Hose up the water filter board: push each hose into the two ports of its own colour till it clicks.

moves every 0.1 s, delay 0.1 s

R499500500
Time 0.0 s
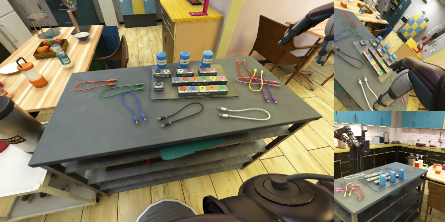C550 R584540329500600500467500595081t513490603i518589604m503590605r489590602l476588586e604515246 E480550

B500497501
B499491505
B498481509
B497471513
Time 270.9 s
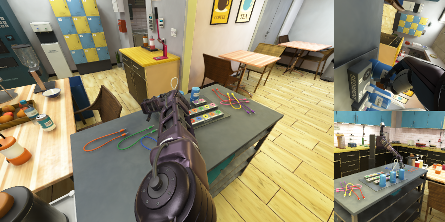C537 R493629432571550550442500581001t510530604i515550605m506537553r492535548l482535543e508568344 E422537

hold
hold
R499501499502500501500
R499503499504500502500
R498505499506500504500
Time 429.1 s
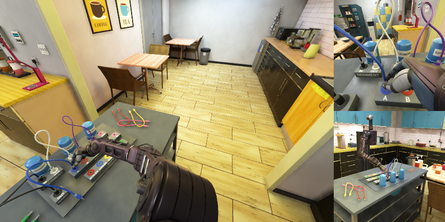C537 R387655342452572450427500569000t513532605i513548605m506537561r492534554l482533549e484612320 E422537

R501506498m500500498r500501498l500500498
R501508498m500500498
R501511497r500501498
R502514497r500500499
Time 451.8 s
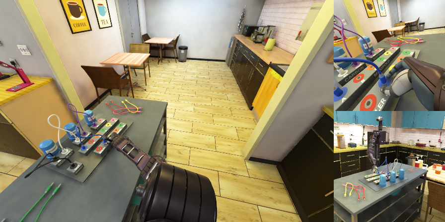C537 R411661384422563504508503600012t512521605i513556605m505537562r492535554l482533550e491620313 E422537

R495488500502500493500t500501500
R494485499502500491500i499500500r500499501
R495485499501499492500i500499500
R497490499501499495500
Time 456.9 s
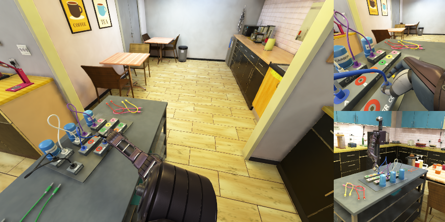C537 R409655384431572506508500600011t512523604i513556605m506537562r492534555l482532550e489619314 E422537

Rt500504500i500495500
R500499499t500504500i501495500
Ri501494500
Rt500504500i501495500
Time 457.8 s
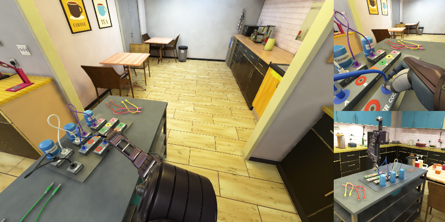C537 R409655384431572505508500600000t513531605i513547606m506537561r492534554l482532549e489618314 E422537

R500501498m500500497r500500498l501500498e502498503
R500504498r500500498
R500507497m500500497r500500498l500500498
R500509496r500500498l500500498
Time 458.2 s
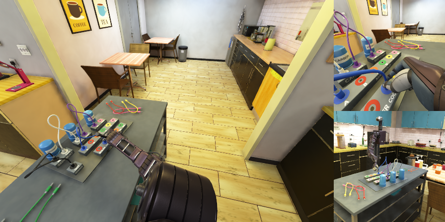C537 R409655385430572506508500600000t513531604i513546606m506537557r492534552l483532547e489618315 E422537

R500512496
R500514496m500500498r500500498l500500498
R500515495
R500515494
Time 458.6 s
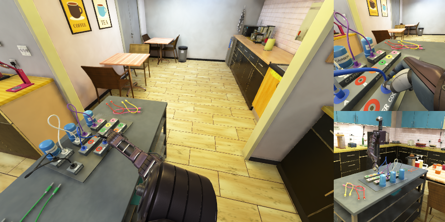C537 R409656385430571506508499600000t514532604i513547606m506537555r492534550l482533545e488618315 E422537

Rm500501498r500501498l500501499
R498514495
R497514496
R498514498
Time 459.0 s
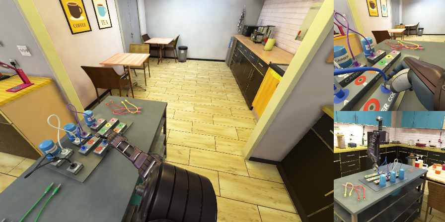C537 R409656385429571507508499600000t514532604i513547606m506538553r492535548l482533544e488618315 E422537

R499514498
R501514497r499501499l500501499
R501514496
R499514496
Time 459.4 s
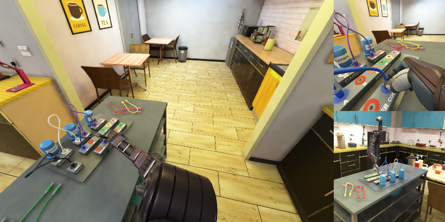C537 R409656385429571506508499600000t515532604i514547606m506538553r492535547l482534543e489618315 E422537

hold
R498514495
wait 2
R500507497499500499500
R500501498500500499500r500501500l500501500
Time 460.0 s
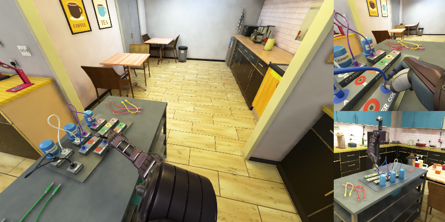C537 R409656385429571506508499600000t514532604i514547606m506538553r491536547l482534543e488618315 E422537

R500500499t500514494i503483493m500500501r500500501l500500501
R500501498500500500500t499501499i501498498m500499505r500499503l500499502
Rt498492500i499508499m500499506r500498507l501497505
Rt498490500i499509499m500499504r500499505l501498506
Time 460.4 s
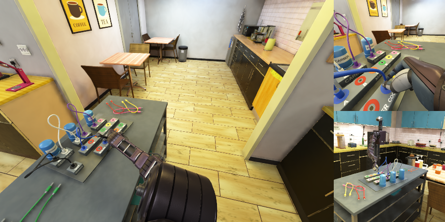C537 R410655384430571507508498600000t514531604i514547606m506538554r491535548l481534543e490619314 E422537

Rt498490500i499509499
Rt499495500i499505500m500500502r500500502
Rt500499500i500501500
Ri500499501r500500502l500500501
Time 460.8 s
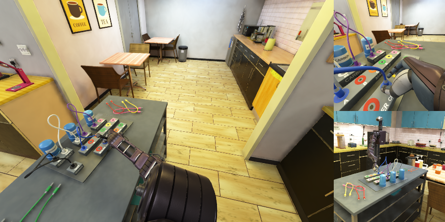C537 R410656384430571507508498600013t512522604i513557605m506537559r491534553l482532549e490619314 E422537

R499497500499500499500m500500502
R498496500498500498500t500505500i500496500m500500502r500500501
R498497500i500494500
hold
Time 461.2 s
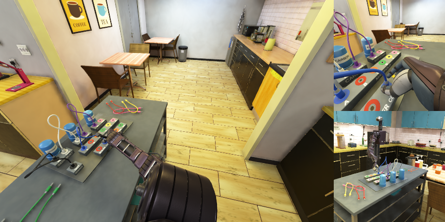C537 R409655384431572505508500600011t512523604i513556606m506537561r491534555l482532550e490618314 E422537

Rt500504500i500495500
Rt500503500i501494500
Rt500503500i501494500
Rt500504500i501494500
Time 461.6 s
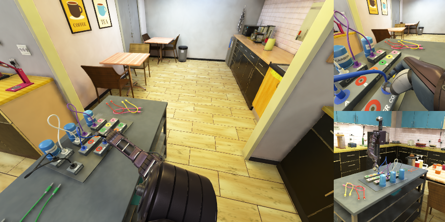C537 R409655384431572505508500600003t512528604i513549606m506537562r491534555l482532550e489618315 E422537

Rt500504500i500499499
Rt500503499i501494498
Rt501513496i503483494m500500499r500500499l500501499
Rt502521491i504476489m500500497r500500497l501500498
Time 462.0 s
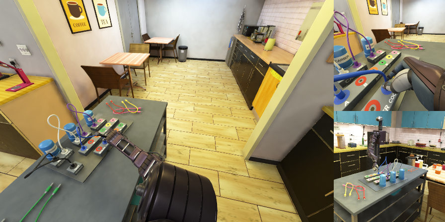C537 R409655385431572505508500600000t513529605i514546606m506537562r491534555l482532550e489618315 E422537

Rt502524490i504474487
Rm500500497l501501498
R500502498m500500497r500500498l501500498
R501505497r500500498
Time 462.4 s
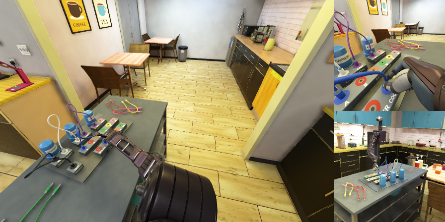C537 R409655385431572505508500600000t512531604i514545606m506537558r492534552l482533548e489618315 E422537

R501508497m500500497r500500498l500500498
R501510496
R501512496m500500498r500500498l500500498
R500515496m500500498r500501498l500500498
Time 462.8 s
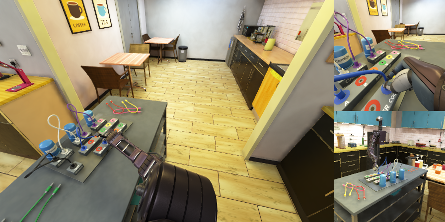C537 R409655385430571506508499600000t512531604i514546606m506537556r492534550l482533546e489618315 E422537

R500517495
R500518495
R500518494m500501499r500501498l500501499
hold
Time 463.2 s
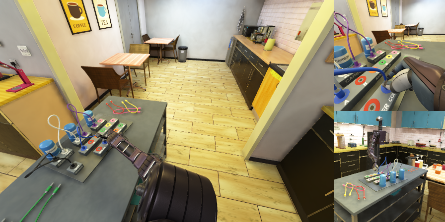C537 R409656385429570506508499600000t515532604i514547607m506537554r492535549l482533544e488619315 E422537

R498517495
R497517496
R498517497
R499517498
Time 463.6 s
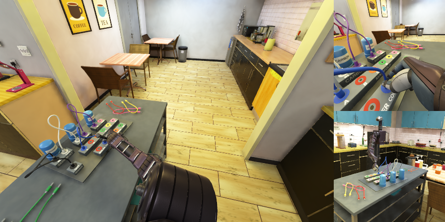C537 R408656385429570507508498600000t516532604i514547607m506538553r492536547l482534543e487619315 E422537

R500517497
R501517496
hold
R499517495
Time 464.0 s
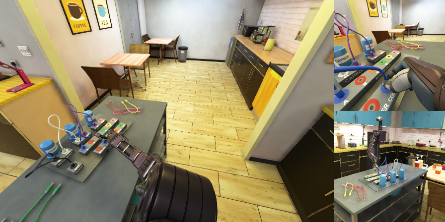C537 R409656386429570507508498600000t516532604i514547607m506538553r492536547l482534543e488619315 E422537

hold
hold
R499508497
R500501498
R500500499
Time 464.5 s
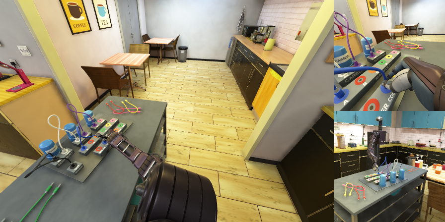C537 R409656385430571506508499600000t516532604i514547607m506538553r492536547l482534543e488618315 E422537

hold
hold
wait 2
R500500498
R500498498
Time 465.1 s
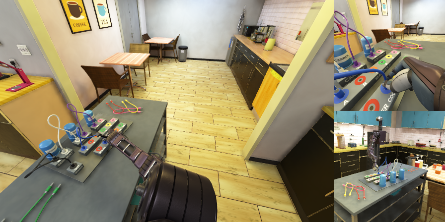C537 R410655384431572505508500600000t515532604i513547607m506538553r492536547l482534543e490618314 E422537

R500497498
hold
R501498498
hold
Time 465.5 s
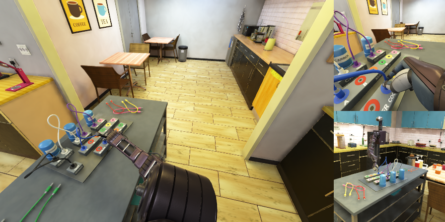C537 R410655384431572505508500600000t514532604i513547606m506538553r492536547l482534543e490618314 E422537

Rt501521491i505473487r500501500l500501500
Rt500514494i503481492m500499502r500500501l500500501
Rt499500499i501498498m500500505r500499505l501499504
Rt498491500i498509498m500498507l501498505
Rt498489501i498511499m500499507r500498507l500499505
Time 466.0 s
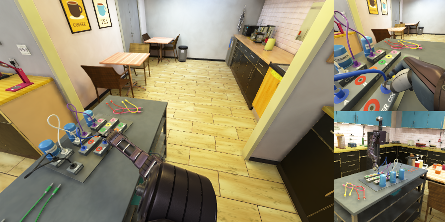C537 R410655384431572505508500600000t514532604i515548607m506537555r492535549l482534544e490618314 E422537

Rt499489501i498510499r500499504
Rt500495500i499505500l500500502
Rt500499500i499500500r500500501
R500499499t500499500i500501500
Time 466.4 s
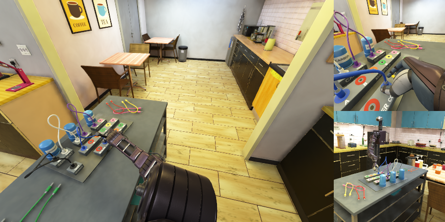C537 R410655384431572505508500600014t512521605i513558605m506536562r492534555l482533549e490619314 E422537

R504495499
R509488498
R513477498
R516467498e523497509
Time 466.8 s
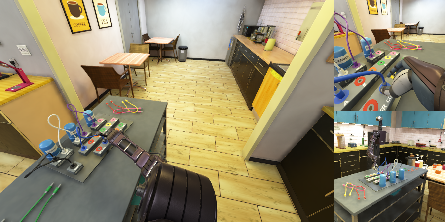C537 R412653384431572505508500600015t512520605i513559605m506536562r492534555l482533550e493619314 E422537

R516458498e523494512
R513455497e518491512
R508460498e511491511
R505468499
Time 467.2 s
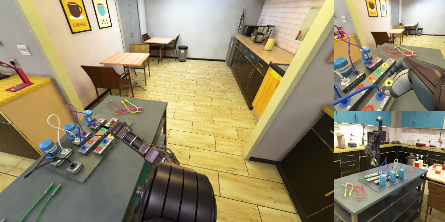C537 R418637383431572505508500600015t512520605i513559605m506536562r492534555l482533550e501617318 E422537

R502481499
hold
hold
R500500499
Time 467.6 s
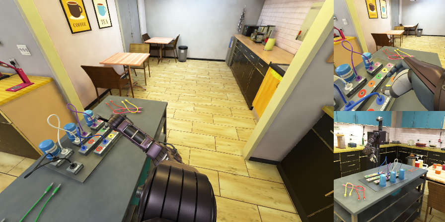C537 R419628383431572505508500600015t512520605i513559605m506536562r492534555l482533550e503615321 E422537

hold
B499497501
B498491504
B497485507
B496479510
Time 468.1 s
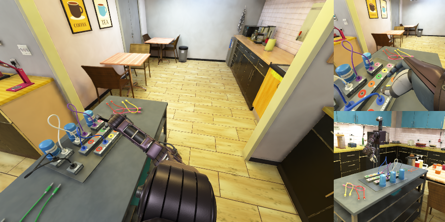C537 R419628384431572505508500600015t512520605i513559605m506536562r492534555l482533550e503615322 E422537

B495473512
B495468514
B494463517
B492458519
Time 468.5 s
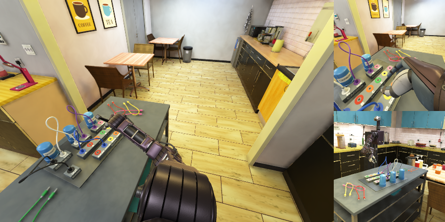C537 R419628384431572505508500600015t512520605i513559605m506536562r492534555l482533550e503615321 E422537

B491454521
B491450523
B491446524
B491444525
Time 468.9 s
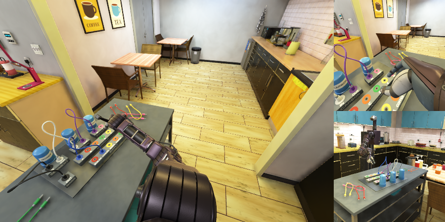C537 R419628384431572505508500600015t512520605i513559605m506536562r492534555l482533550e502615321 E422537

B490442526
B490442527
B490441527
B490440527
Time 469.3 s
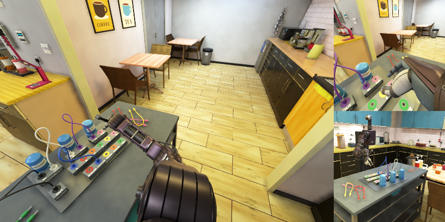C537 R419628383431572505508500600015t512520605i513559605m506536562r492534555l482533550e502615321 E422537

B490440526
B490442526
B490444526
B491447524
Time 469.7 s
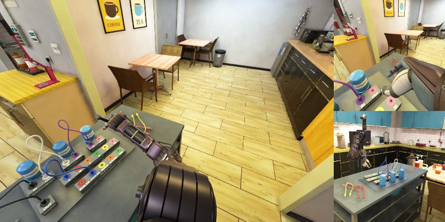C537 R419628383431572505508500600015t512520605i513559605m506536562r492534555l482533550e502615320 E422537

B491450522
B492454521
B492457520
B493462518
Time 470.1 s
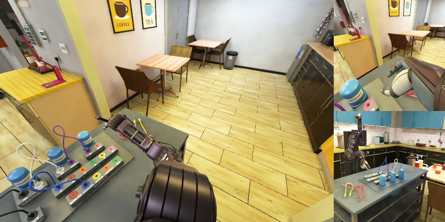C537 R419628383431572505508500600015t512520605i513559605m506536562r492534555l482533550e502615320 E422537

B494467515
B495473512
B496478510
B497484507
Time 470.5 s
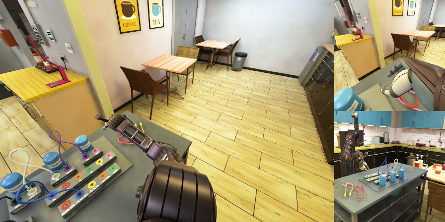C537 R419628383431572505508500600015t512520605i513559605m506536562r492534555l482533550e502615320 E422537

B498490504
hold
B498496502
B494491505
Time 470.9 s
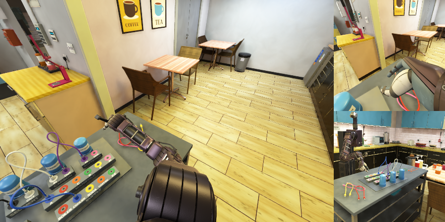C537 R419628383431572505508500600015t512520605i513559605m506536562r492534555l482533550e502615320 E422537

B488483509
B484476513
B480469516
B476463519
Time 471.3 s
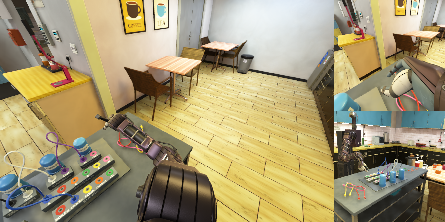C537 R419628384431572505508500600015t512520605i513559605m506536562r492534555l482533550e504615323 E422537

B473458521
B470453524
B467450526
B465445529
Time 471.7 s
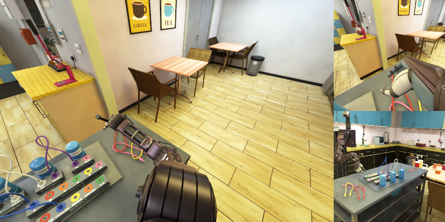C537 R419628384431572505508500600015t512520605i513559605m506536562r492534555l482533550e503615321 E422537

B464443530
B463441530
B463442530
B463442530
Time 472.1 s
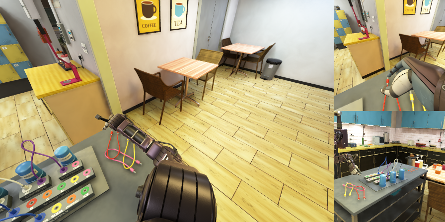C537 R419628384431572505508500600015t512520605i513559605m506536562r492534555l482533550e502615321 E422537

B462441530
B464444529
B466447528
B468451526
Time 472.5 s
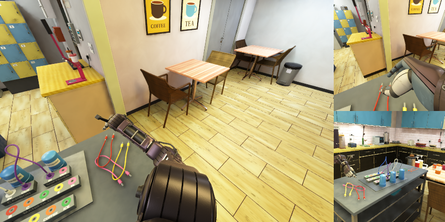C537 R419628383431572505508500600015t512520605i513559605m506536562r492534555l482533550e502615321 E422537

B470454524
B474459521
B478465518
B481471515
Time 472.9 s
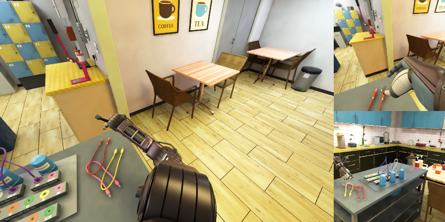C537 R419628383431572505508500600015t512520605i513559605m506536562r492534555l482533550e502615320 E422537

B485478511
B490485508
B494492505
hold
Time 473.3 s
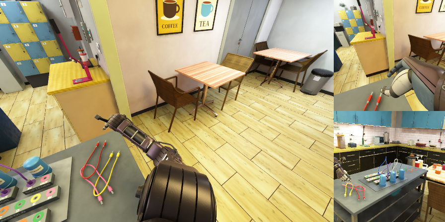C537 R419628383431572505508500600015t512520605i513559605m506536562r492534555l482533550e502615320 E422537

hold
hold
hold
hold
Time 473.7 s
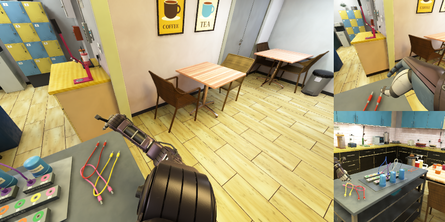C537 R419628383431572505508500600015t512520605i513559605m506536562r492534555l482533550e503615321 E422537

hold
hold
hold
R500501499
R500507499e500507500
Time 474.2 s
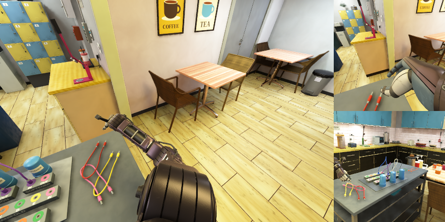C537 R419628384431572505508500600015t512520605i513559605m506536562r492534555l482533550e503615321 E422537

R500515499e500515501
R500522499e500521500
R500526499e500523499
R500524499e500523499
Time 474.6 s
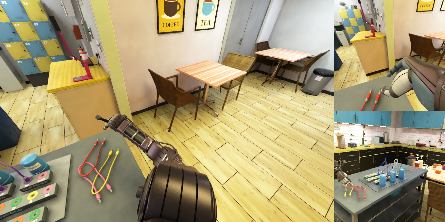C537 R419629384431572505508500600015t512520605i513559605m506536562r492534555l482533550e503615320 E422537

R500522498e500522500
R500520499e500521500
R500520499e500520501
R500518499e500520501
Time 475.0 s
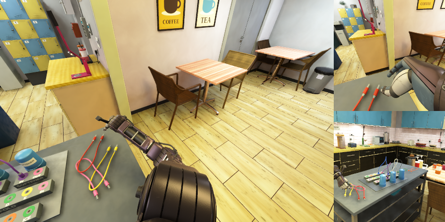C537 R419630384431572505508500600015t512520605i513559605m506536562r492534555l482533550e503614320 E422537

R500513499e500518503
hold
hold
hold
